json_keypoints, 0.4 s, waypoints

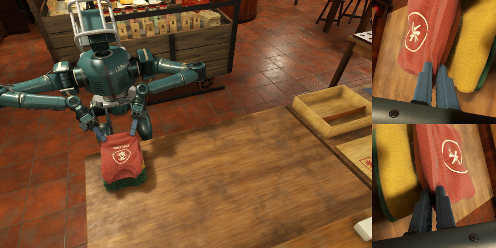R 456 -74 934, 70 43 -56, 63 -1 78, 7. L 462 55 934, 70 -43 -57, -63 -1 -78, 7. Base. Camera 1260 67 1691, -70 22 -68, 31 95 -2
{"right": {"points": [371.7, -125.7, 1001.7, 447.7, -73.9, 923.5, 464.8, -74.2, 944.6]}, "left": {"points": [378.1, 106.7, 1001.5, 453.9, 54.9, 923.1, 470.9, 55.1, 944.1]}, "base": [0.0, 0.0, 0.000]}

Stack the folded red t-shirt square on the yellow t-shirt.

{"right": {"points": [355.7, -124.6, 983.1, 435.3, -73.3, 908.3, 450.4, -73.5, 928.5]}, "left": {"points": [362.3, 106.9, 982.2, 441.9, 55.0, 907.9, 456.6, 55.3, 927.5]}, "base": [0.0, 0.2, 0.000]}
